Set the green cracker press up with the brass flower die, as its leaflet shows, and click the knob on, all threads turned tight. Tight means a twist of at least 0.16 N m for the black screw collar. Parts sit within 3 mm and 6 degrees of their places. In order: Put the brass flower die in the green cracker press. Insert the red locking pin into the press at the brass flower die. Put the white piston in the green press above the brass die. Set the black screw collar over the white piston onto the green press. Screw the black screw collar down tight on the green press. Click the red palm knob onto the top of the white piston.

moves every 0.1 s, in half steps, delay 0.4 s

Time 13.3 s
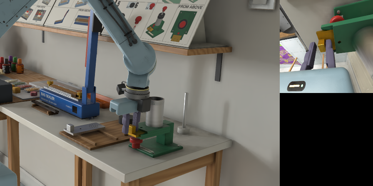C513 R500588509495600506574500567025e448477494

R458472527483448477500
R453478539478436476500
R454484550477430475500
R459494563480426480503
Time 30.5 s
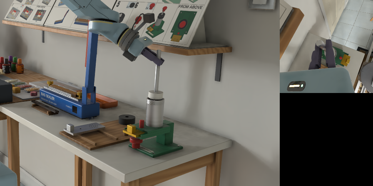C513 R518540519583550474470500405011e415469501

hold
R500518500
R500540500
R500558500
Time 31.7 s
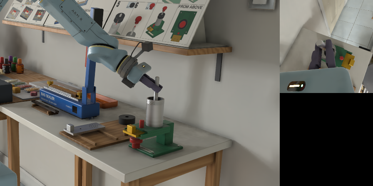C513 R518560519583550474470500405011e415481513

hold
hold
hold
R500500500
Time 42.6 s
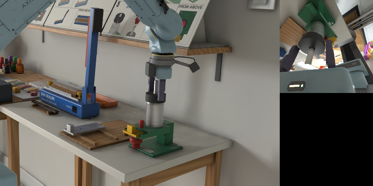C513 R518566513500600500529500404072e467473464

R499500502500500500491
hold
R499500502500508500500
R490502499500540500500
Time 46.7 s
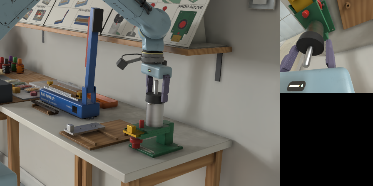C513 R510567529500600499441500581071e448476493

R502500467500388497500
R512500468501388498500
R518500470500390500500
R524500476500392500500
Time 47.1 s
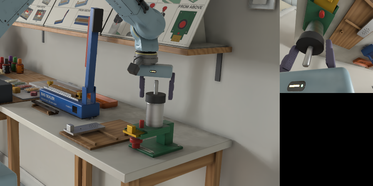C513 R507566523499600500400499506071e451470482

R526500483500394500500
R529500488500394500500
R529500494501400498500
R526500501501414498500
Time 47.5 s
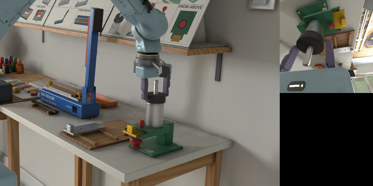C513 R509566516500600500430500429071e457469472

R517500504498440499483
R509502505500470500500
hold
hold
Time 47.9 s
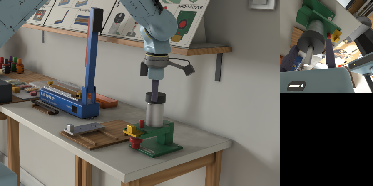C513 R515567513500600500501500400071e465471465

R501498496500502500493
hold
R495498496498520499500
R486500498500556500500
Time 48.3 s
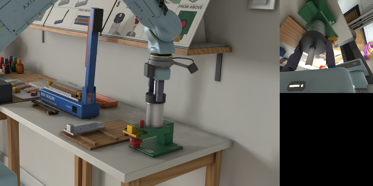C513 R517567514500600500530500405058e468474464

R477500502499588502500
R474500506499602502500e463482534
R475500510499606502500
R477500514500608503500
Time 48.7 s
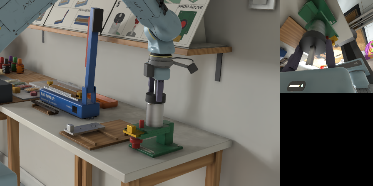C513 R516567514500600500525500403057e467473464

R479500519500608503500
R483500523500608503500
R488500526500610503500
R494500529500614503500
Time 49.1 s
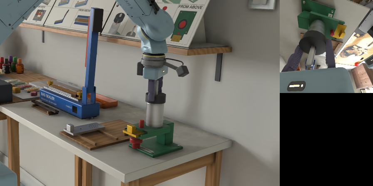C513 R511567515500600500455500411057e461470470

R499500528500616503500
R506500529500618503500
R512500526502616504500e484524549
R519500521503616503500
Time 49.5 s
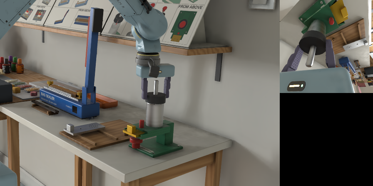C513 R508567520501600500404501473057e454470479

R523500517503614503500
R521500513503598503500
R518500507502576501500
R512500505503548500500
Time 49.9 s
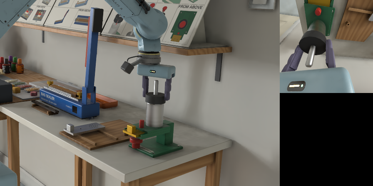C513 R510567526501600499418501557057e449474489

R506500502503528500514
R503500503503514500500
hold
hold
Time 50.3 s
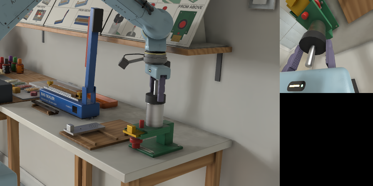C513 R514567529500600498477502597057e448479497

R500500500502494501500
R487500502500460500500
R475500502500420500500
R468500494500396500500
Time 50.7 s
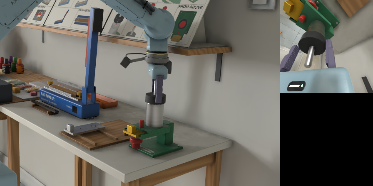C513 R515567529500600499491501600071e448480498

R472500484500386500500
R476500476501384498500
R481498470501382498500
R489498467500384500500
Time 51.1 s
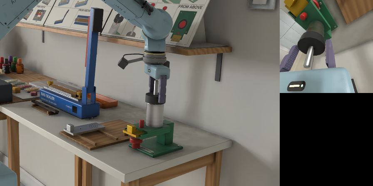C513 R512567530500600500461500592071e448478495

R496500468498386499500e515484458
R503500469500388497500e517490459
R509500468500388500500e525492456
R516500469500390500500e531498455
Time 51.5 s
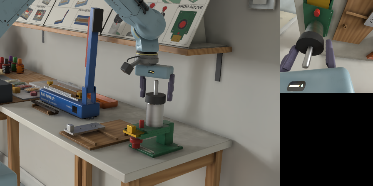C513 R507567525500600500404500529071e451471485

R521500476500392500500e532504459
R526500483500392500500e534510463
R532500488500392500500
R531500492500400500500
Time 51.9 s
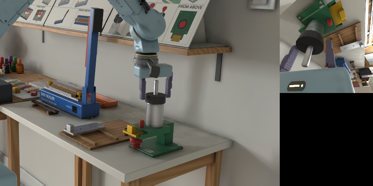C513 R507567517500600499415500447071e455469475

R525500498500414500500
R517500504500436500483
R509500505501466498500
hold
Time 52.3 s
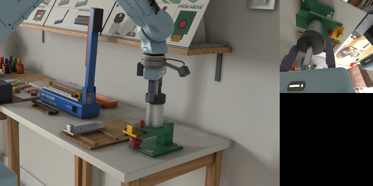C513 R513567513500600499481499402071e463470467

R499500502500500500500
R501500496500502500492
hold
hold
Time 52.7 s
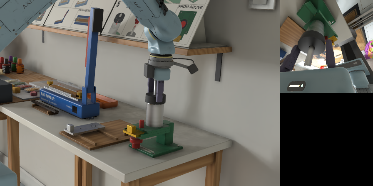C513 R517567514500600500529500404062e468473464

R501500496500502500504
hold
hold
hold
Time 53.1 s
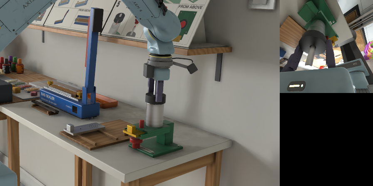C513 R517567514500600500529500404058e468473464

hold
R491500498499540502500
R479500500499580502500
R475500505500600500500
R475500508500606500500
R477500514502608501500
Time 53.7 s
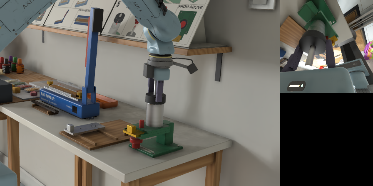C513 R517567514500600500529500404058e468473464

R480500517500606503500
R483500520502608501500
R488500524500610500500e468502546
R493500526499612502500e471508549
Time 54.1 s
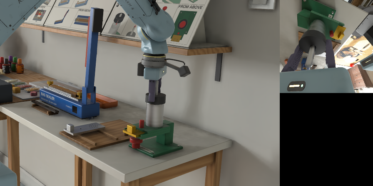C513 R512567515500600500462500408058e462470469

R498500527500614503500e475512547
R503502527502616501500
R510502525500618503500
R516502522500620503500
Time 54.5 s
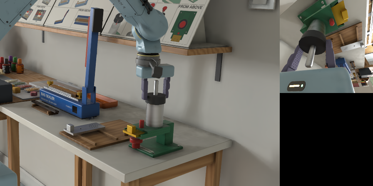C513 R508567520500600500406500465058e455470478

R520502517500618503500
R521502513500606503500
R518502507502586501500
R513502503502560501500
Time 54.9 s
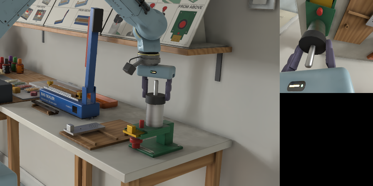C513 R509567526501600500413501549058e450473488

R507502501502536501500
R502502501502520501513
hold
R499500502
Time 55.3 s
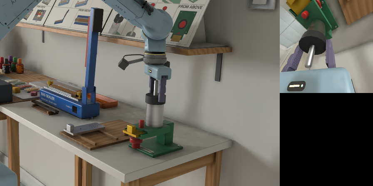C513 R514567529501600499472501596058e448479496

R502500501502500501500
R493500502502478501500
R480500501500436500500
R471498496501404498500
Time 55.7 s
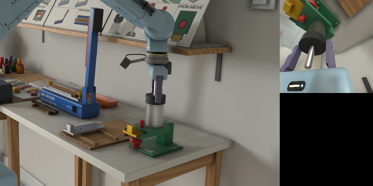C513 R515567529500600499490501600069e448480498

R469500489500388500500
R473500479498384499500
R478498473501380498500e508472457
R485498469500384500500
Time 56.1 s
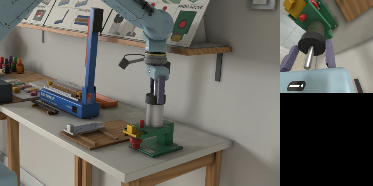C513 R513567529500600500469500595071e448478496

R493500468498388499500
R502500467501388498500
R507500467500388500500
R513500469500388500500
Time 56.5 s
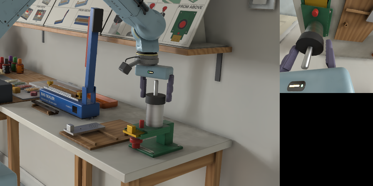C513 R507567525500600500407500537071e450472486

R519500474500392500500
R524498478500394500500
R529500485500392500500
R530500489501394498500
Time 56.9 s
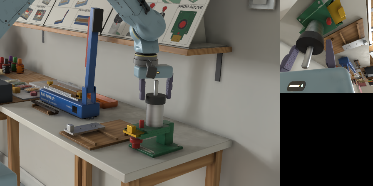C513 R507567518500600500411500454071e455469476

R527502497501406498500
R523500504500424500483
R513500506500456500500
R504500501500484500500
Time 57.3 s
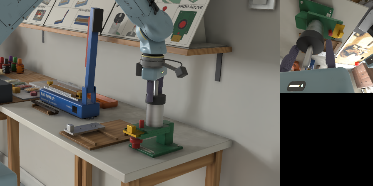C513 R512567514500600499473499404071e463470467

hold
R500500497500502500492
hold
R498500496500506500500e493496508
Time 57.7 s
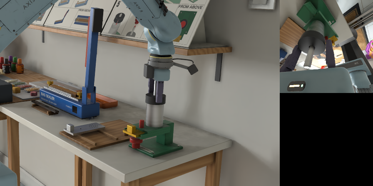C513 R517567514500600500528500404060e468474464

R490500496500538500500
R479500500499574502500
R475500505499596502500
R472500508499606502500
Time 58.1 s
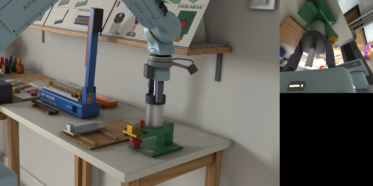C513 R517568514500600500529500404058e468474464

R475500513499606502500
R477500517500608503500
R482500521500610503500
R485500524500610503500
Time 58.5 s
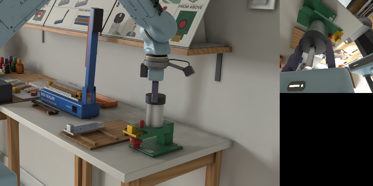C513 R513567514500600500483500401058e464471468

R491500526500612503500
R496500529500614503500
R502500528500616503500
R509500526500618503500e480522551
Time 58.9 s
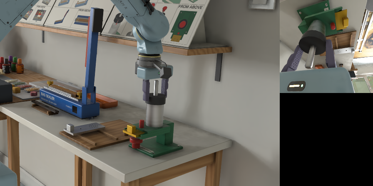C513 R509568518500600500417500445058e457469475

R514500523500618503500
R518502518502618501500
R521502513503606503500
R518502507503586503500
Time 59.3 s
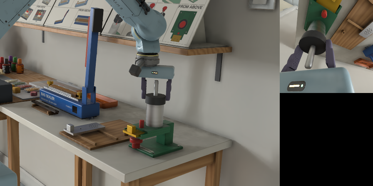C513 R508568524501600499404501527058e451472485

R513502503503564503500
R509500502503540503500
R503500503503522503513
hold
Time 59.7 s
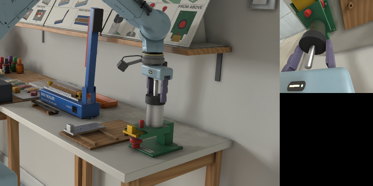C513 R513567528501600499457501590058e448477495

hold
hold
hold
R500500500500500500500
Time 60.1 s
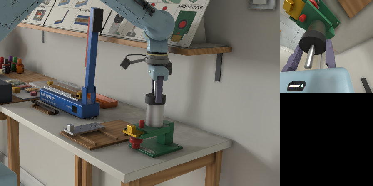C513 R515567529500600499489501599058e448480498

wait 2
R487500502500458500500
R475500502500414500500
R470500492501392498500
R470500482501386498500
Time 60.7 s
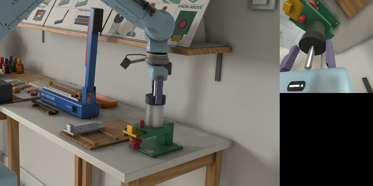C513 R515567529500600500490500600071e448480497

R474500475500382500500e506472460
R481498470498382499500
R491500468500386497500
R497500466501386498500
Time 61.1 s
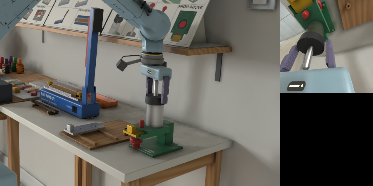C513 R510568529500600500441500581071e449476492

R505500467500388500500
R511500469500388500500
R516498472500390500500
R521498476500394500500
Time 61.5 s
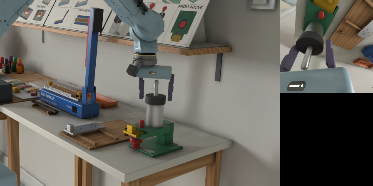C513 R506568523500600500400500506071e451470483

R526500483500392500500
R530500486501394498500
R529502494501400498500
R526502501498414499500
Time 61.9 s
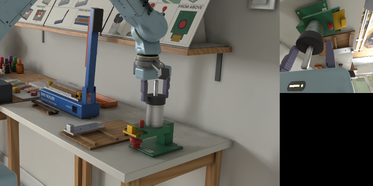C513 R508568516500600500429500429071e458469472

R519500506498440499483
R507500504500470500500
hold
hold
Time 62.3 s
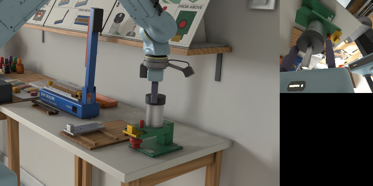C513 R514568513500600500501500400071e466472465

hold
R501500496500502500492
hold
hold
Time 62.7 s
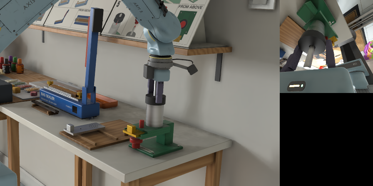C513 R516568514500600500529500404058e468474464

R497500497500520500504e489494509
R486500498500556500500
R477500502500588500500
R475500505500602503500
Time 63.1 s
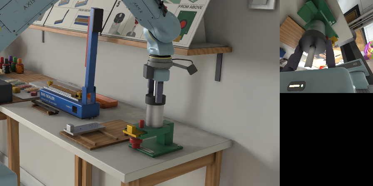C513 R516568514500600500529500404058e468474464

R475500510500606503500
R477500514502608501500
R479500519500610500500
R485500521500612503500
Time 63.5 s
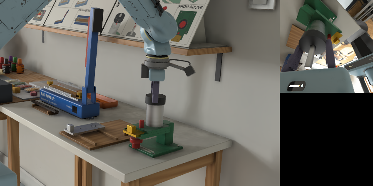C513 R514568514500600500492500400058e464472467

R489502525500612503500
R493502526500616503500
R499502526500616503500e474514552
R506502524500618503500
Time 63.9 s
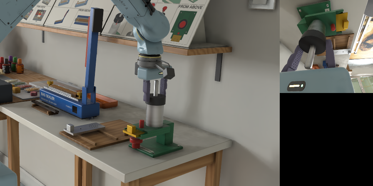C513 R509568518500600500422500437058e457470474

R512502523500620503500
R516502519500620503500
R519502514500614503500
R518502507500596503500
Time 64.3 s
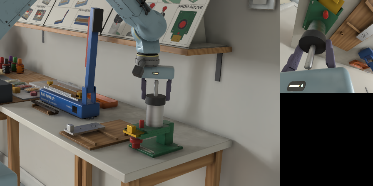C513 R508568524501600500402501518058e452471484

R513502503502574501500
R509502502502550501500
R502502501503528503513
R499502502503514503500
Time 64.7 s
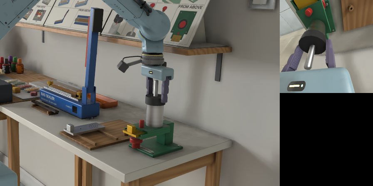C513 R512568528501600499451501587058e449477494

hold
hold
R499500502500492500500
R486500504500456500500
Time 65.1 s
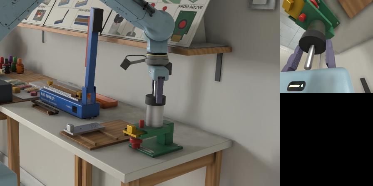C513 R515568529500600499488501599060e448480498

R475500502500418500500
R470498492500396500500
R470498482501384498500
R477500475501382498500
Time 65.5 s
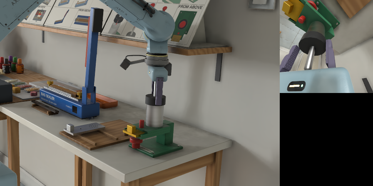C513 R514568529500600500488500599071e448480497

R481500470498384499500e510476458
R488500468498384499500e512480458
R496498468500386500500e519484453
R506498466500388500500
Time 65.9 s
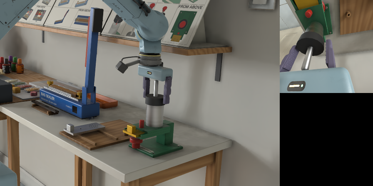C513 R509568528500600500425500566071e450474490

R512500468500390500500
R515500473501392498500
R522500477501392498500
R526500483500392500500
